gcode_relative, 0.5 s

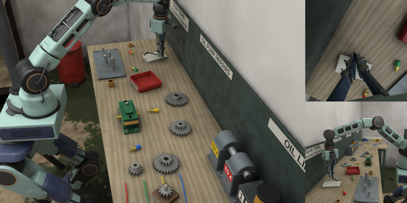R 539 368 52, 0 0 -100, -53 -85 0, 4. Base. Camera 387 -1051 814, 6 80 -60, 100 -8 0

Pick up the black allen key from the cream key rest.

G91 G1 X-7.8 Y21.9 Z8.5 A-0.1 B0.0 C52.3 S0.0
